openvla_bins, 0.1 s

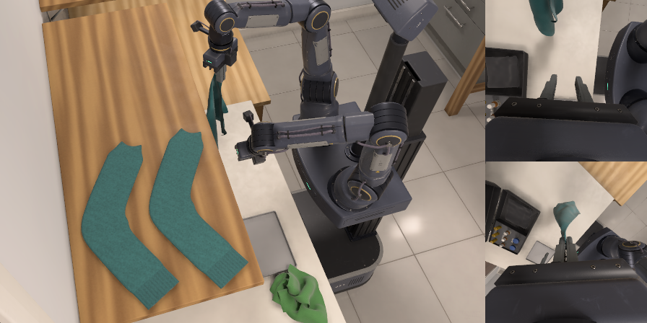R -65 -252 1485, -3 57 82, 53 -68 50, 2. L 23 -21 1532, -15 19 97, 95 -23 19, 36. Base. Camera 1466, 3 -57 -82

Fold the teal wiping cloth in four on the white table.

128 128 128 128 128 128 0 128 128 128 128 128 128 83 128 128 128
